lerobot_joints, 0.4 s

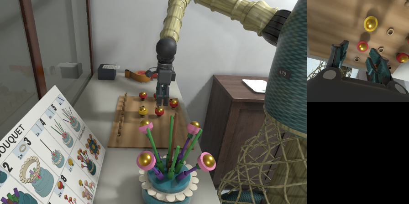R joints 119 54 42 129 -91 -61 76, 559 -247 897, 0 1 -100, -14 -99 -1, 60. Torso joints 677. Base. Camera 778 611 1324, -18 -87 -45, -98 17 6
{"j1.pos": 118.9, "j2.pos": 53.7, "j3.pos": 42.3, "j4.pos": 129.0, "j5.pos": -91.4, "j6.pos": -60.8, "j7.pos": 76.4, "grip.pos": 54, "t1.pos": 676.7, "forward.pos": 0.0, "left.pos": 0.0, "turn_left.pos": 0.0}

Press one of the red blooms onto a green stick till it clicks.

{"j1.pos": 117.3, "j2.pos": 54.0, "j3.pos": 40.6, "j4.pos": 127.8, "j5.pos": -93.7, "j6.pos": -59.6, "j7.pos": 76.0, "grip.pos": 54, "t1.pos": 676.7, "forward.pos": 0.0, "left.pos": 0.0, "turn_left.pos": 0.0}
